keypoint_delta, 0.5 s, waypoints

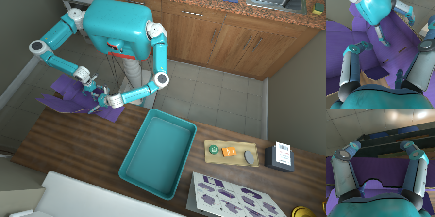R -483 979 567, -3 100 -2, 33 -1 -95, 116, tips 0 -60 123, 60 0 123, 0 69 122, -60 0 123. L -414 905 471, -75 58 32, 43 6 90, 126, tips 0 98 106, 32 0 123, 0 -100 105, -79 0 121. Base. Camera 991, 1 91 41, 100 -1 0

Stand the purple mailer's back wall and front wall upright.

R496510497513498486498503529t500508501i489500501m500486504r512500502 L498500499501500501501501502t500500500i500500500m500500500r500500500 B500500500
